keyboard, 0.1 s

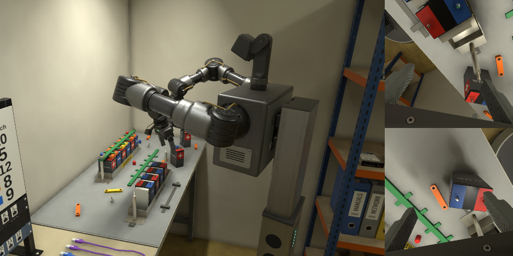R -72 602 1515, -1 100 0, 81 0 -58, 98. L -91 579 1331, 24 96 15, -54 0 84, 98. Base. Camera 749, 2 33 94, 100 -5 0

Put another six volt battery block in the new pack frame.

R> d7 w25 e3 L> d8 f5 w26 i1 l1
